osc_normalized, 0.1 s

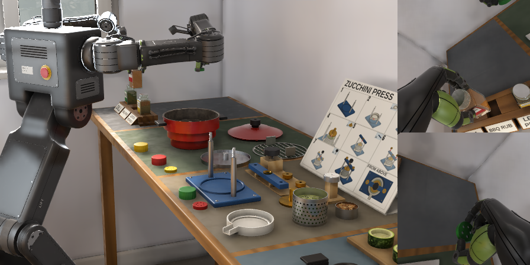R 583 -200 199, 0 1 -100, 91 42 0, 20, tips 17 22 106, 17 72 107, 7 44 67, -10 42 60, -21 40 55. L 530 71 190, 0 0 -100, -89 46 0, 38, tips 15 -20 124, 24 -73 126, 6 -73 125, -11 -43 56, -22 -42 51. Base. Camera -1418 -1495 611, 81 52 -27, 54 -84 -1

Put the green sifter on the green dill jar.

[0.002, 0.002, 0.000, 0.000, 0.000, 0.000, 0.89, 0.000, 0.000, 0.000, 0.000, 0.000, 0.000, 0.000, 0.000, 0.000, 0.000, 0.000, 0.000, 0.000, 0.000, 0.000, -0.001, -0.006, -0.093, 0.001, 0.000, -0.055, 0.52, 0.000, 0.007, 0.000, -0.001, -0.006, 0.006, 0.000, -0.006, 0.000, 0.000, 0.000, 0.000, 0.000, 0.000, 0.000, 0.000, 0.000, 0.000]
